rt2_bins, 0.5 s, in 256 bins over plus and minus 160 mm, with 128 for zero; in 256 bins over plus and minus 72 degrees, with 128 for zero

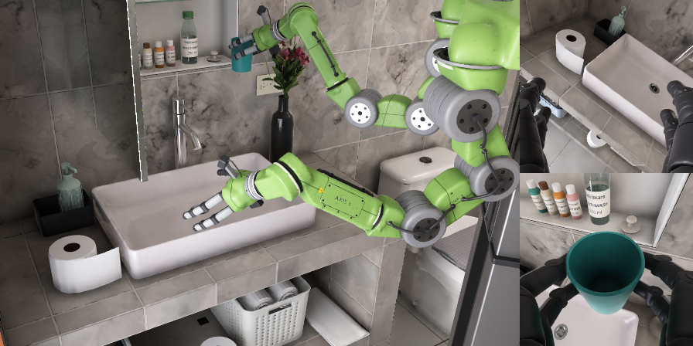R 685 -371 505, 79 -36 -50, -42 -91 -1, 62, tips 18 -40 146, 18 38 146, -18 37 146, -18 -38 146. L 583 241 318, 78 -35 -52, -22 -93 29, 126, tips 18 74 147, 18 -74 147, -18 -74 147, -18 74 147. Camera 216 1265 945, 21 -86 -46, -97 -25 3

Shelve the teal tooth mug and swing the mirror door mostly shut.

0 129 129 130 128 128 128 159 128 128 128 128 128 128 128 128 128 128 128 128 128 128 128 128 128 128 0 128 128 128 128 128 128 128 128 128 128 128 128
